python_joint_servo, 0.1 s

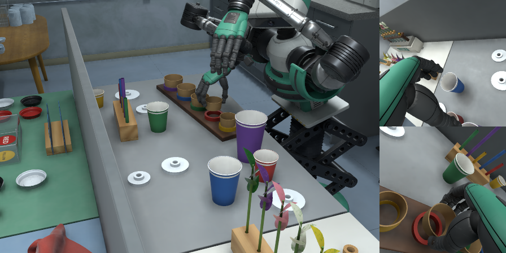R joints 128 22 -92 130 -109 94 -73, 412 34 865, 1 1 -100, 100 1 1, 58, tips 15 9 125, 21 82 126, 4 83 125, -12 77 122, -28 79 109. L joints 160 57 -97 102 85 -116 78, 497 304 1113, 1 1 -100, -71 -71 -1, 95, tips 15 9 124, 21 -102 125, 3 -101 125, -12 -103 122, -28 -101 104. Torso joints 103. Base. Camera 922 1284 1495, -28 -83 -48, -95 32 0
right.servo_j([2.237, 0.388, -1.600, 2.261, -1.899, 1.636, -1.277])
right.gripper.move(0.058)
right.move_thumb(0.015, 0.009, 0.125)
right.move_index(0.021, 0.082, 0.126)
right.move_middle(0.004, 0.083, 0.125)
right.move_ring(-0.012, 0.077, 0.122)
right.move_little(-0.028, 0.079, 0.109)
left.servo_j([2.794, 0.992, -1.697, 1.779, 1.479, -2.030, 1.360])
left.gripper.move(0.095)
left.move_thumb(0.015, 0.009, 0.124)
left.move_index(0.021, -0.102, 0.125)
left.move_middle(0.003, -0.101, 0.125)
left.move_ring(-0.012, -0.103, 0.122)
left.move_little(-0.028, -0.101, 0.104)
torso.move(0.103)
base.move(0.000, 0.000, 0.000)

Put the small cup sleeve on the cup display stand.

right.servo_j([2.229, 0.386, -1.609, 2.273, -1.899, 1.643, -1.256])
right.gripper.move(0.055)
right.move_thumb(0.015, 0.011, 0.125)
right.move_index(0.021, 0.081, 0.125)
right.move_middle(0.004, 0.082, 0.125)
right.move_little(-0.027, 0.079, 0.109)
left.move_thumb(0.015, 0.008, 0.124)
left.move_middle(0.003, -0.102, 0.125)
left.move_ring(-0.012, -0.102, 0.122)
